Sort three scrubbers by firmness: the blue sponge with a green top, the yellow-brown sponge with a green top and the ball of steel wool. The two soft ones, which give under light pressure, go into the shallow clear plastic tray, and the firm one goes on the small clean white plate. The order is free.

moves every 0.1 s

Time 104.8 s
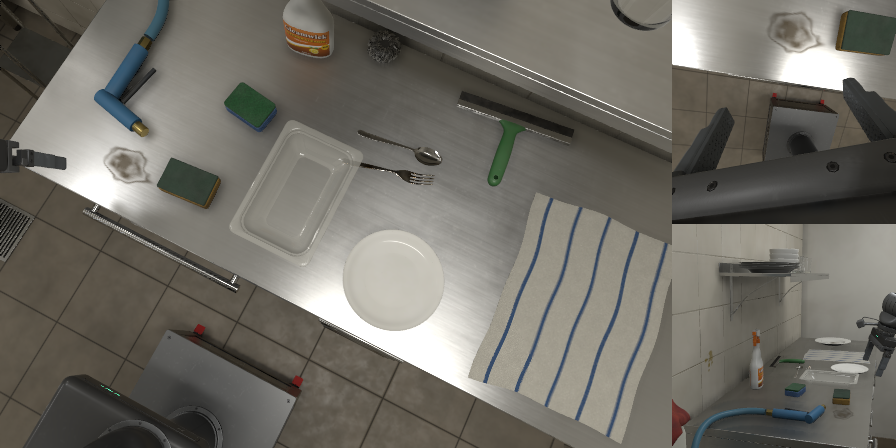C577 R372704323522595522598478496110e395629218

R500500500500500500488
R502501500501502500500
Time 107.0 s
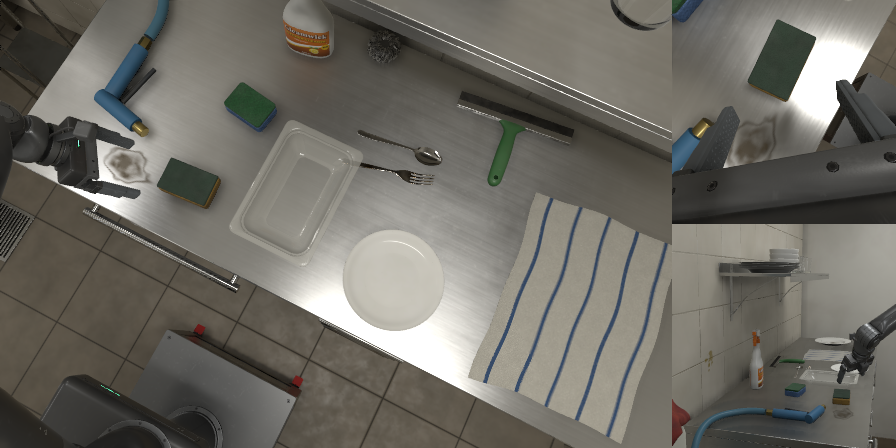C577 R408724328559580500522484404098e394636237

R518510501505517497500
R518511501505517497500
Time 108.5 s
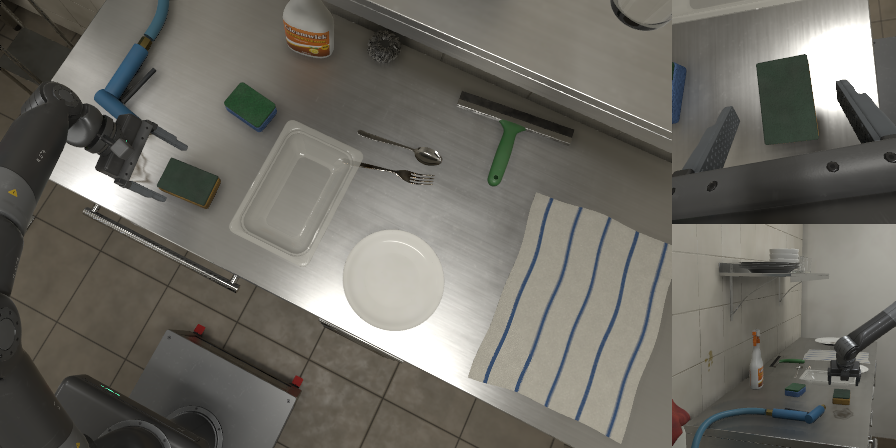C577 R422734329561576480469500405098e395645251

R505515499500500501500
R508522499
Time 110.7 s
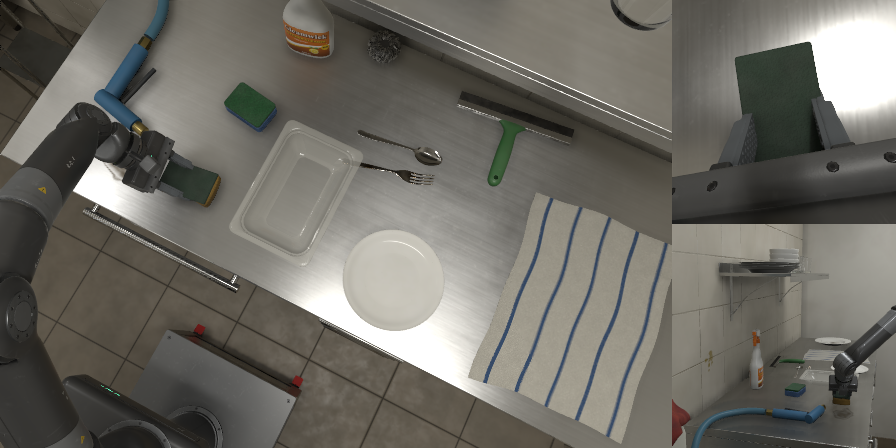C577 R427750329561577480470500405049e396649257

hold
R500501500
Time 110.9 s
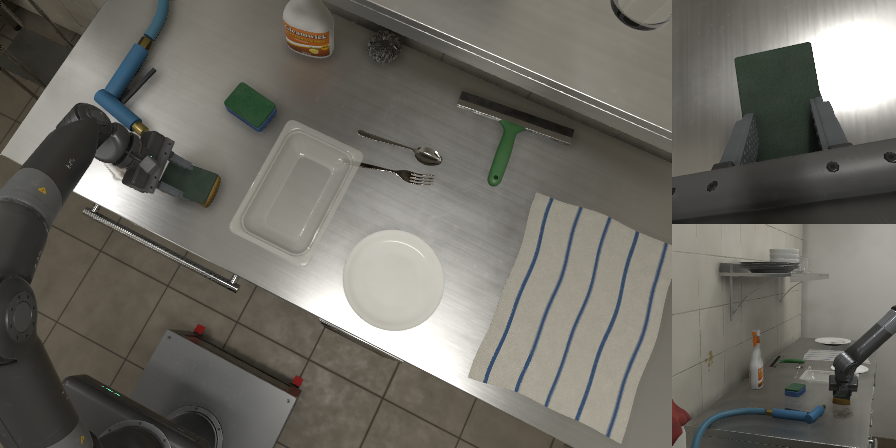C577 R427750328561577480470500405046e396649257

hold
R500500500
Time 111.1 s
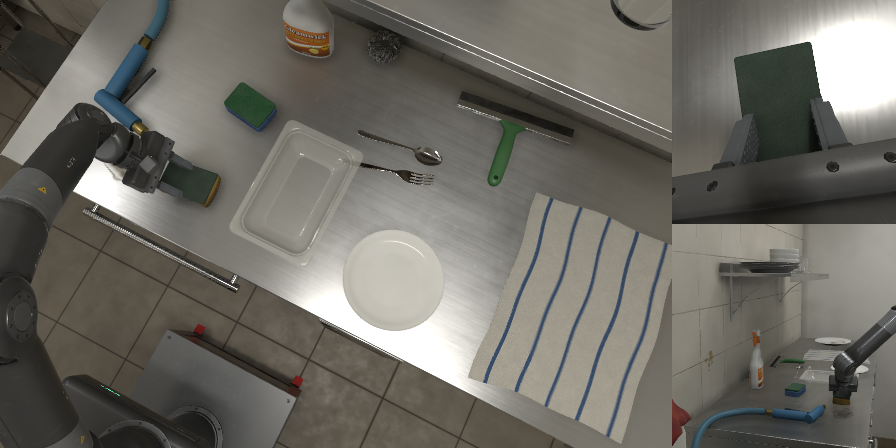C577 R427750328561577480470500405046e396649257

R500500500500500500507
R500495500
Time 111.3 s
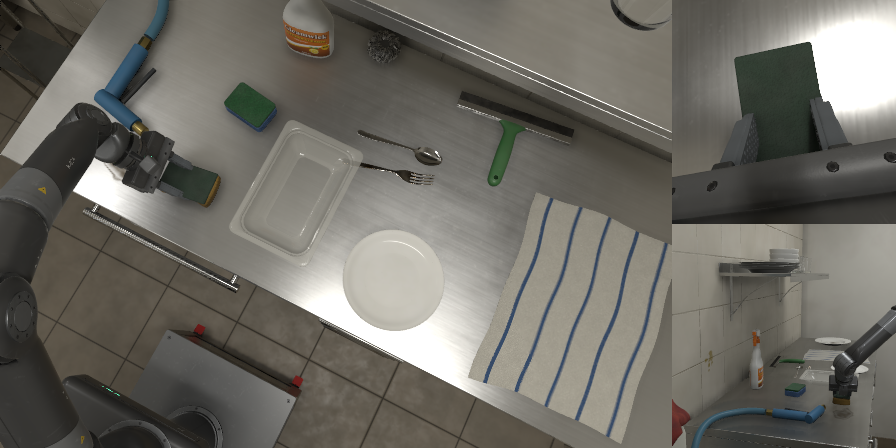C577 R427750328561577480470500405046e396649257

R500485500
R500473500500501500500
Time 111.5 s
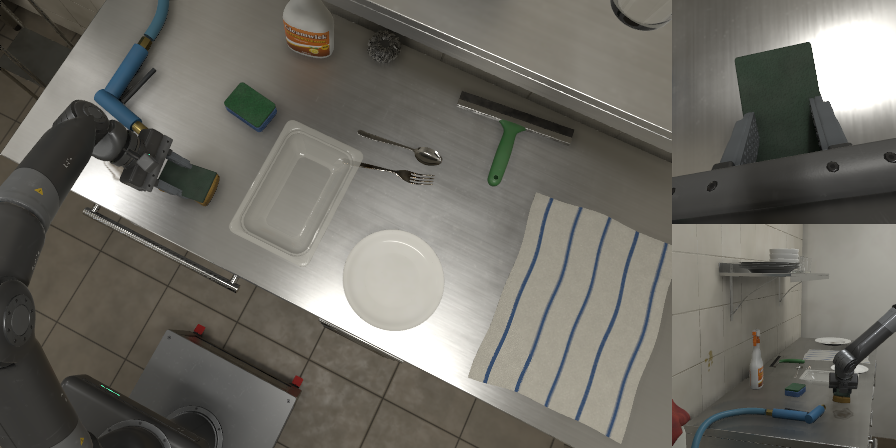C577 R427746328561577480470500405046e396648256

R501464499500502500500
R507463497500503500500
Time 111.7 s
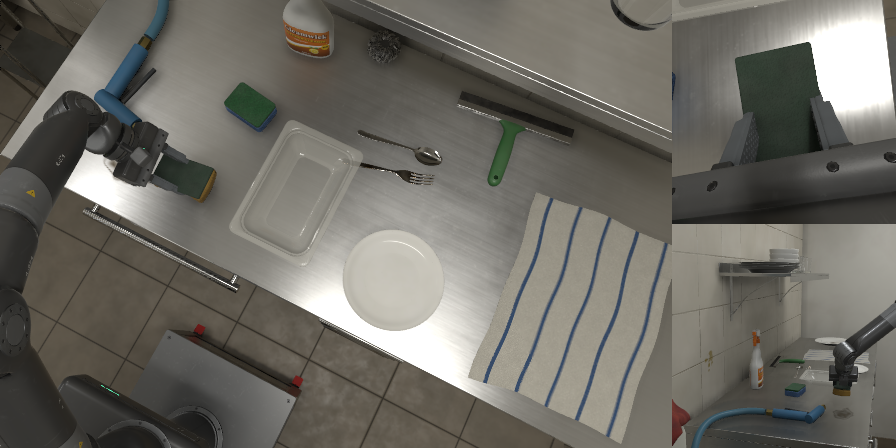C577 R427738328561577480468500405047e396646253

R517469494500503500500
R530479491500503500500
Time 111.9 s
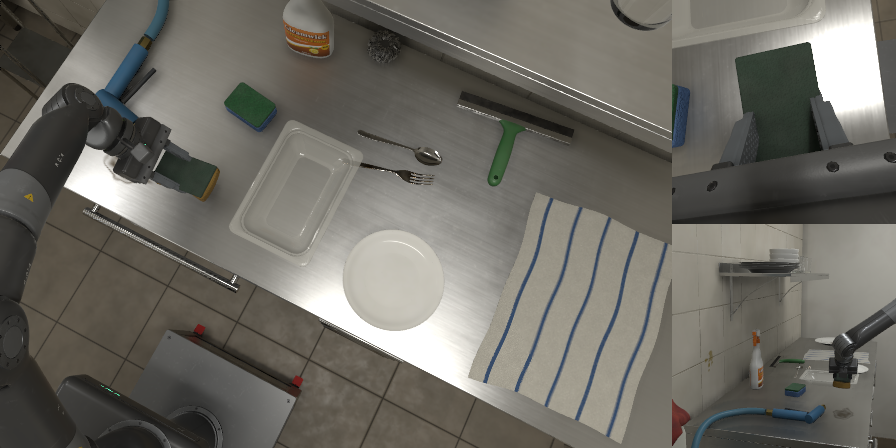C577 R432732327560577478466500406047e398644250

R542490487500503500500
R550497484500503500500
